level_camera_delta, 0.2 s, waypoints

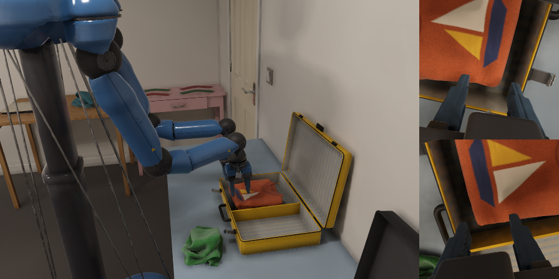R 95 724 1141, 8 99 8, 98 -9 15, 51. L 74 724 1265, 10 99 -6, -98 9 -16, 50. Base. Camera 831, -1 40 92, 100 4 0

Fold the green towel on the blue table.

R509486502500500500503 L509486502500500501504 B500500500
